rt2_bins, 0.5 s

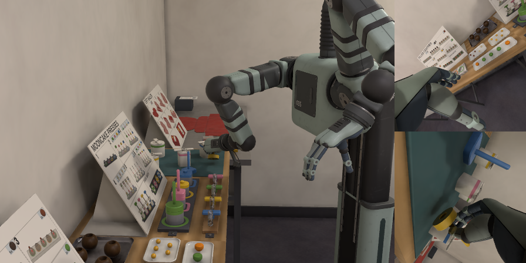R 303 -425 44, -29 -84 -45, 95 -32 0, 3, tips 13 31 105, 21 47 106, 5 47 105, -9 36 47. L 307 471 273, 0 0 -100, -100 0 0, 81, tips 13 10 103, 18 -89 104, 3 -89 105, -11 -90 102. Base. Camera 805 1329 625, -23 -94 -26, -97 25 -2

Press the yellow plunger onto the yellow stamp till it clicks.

0 128 129 119 128 128 128 255 129 126 130 128 128 128 129 130 129 128 128 128 128 128 128 128 128 128 0 128 128 128 128 128 128 128 128 128 128 128 128 128 128 128
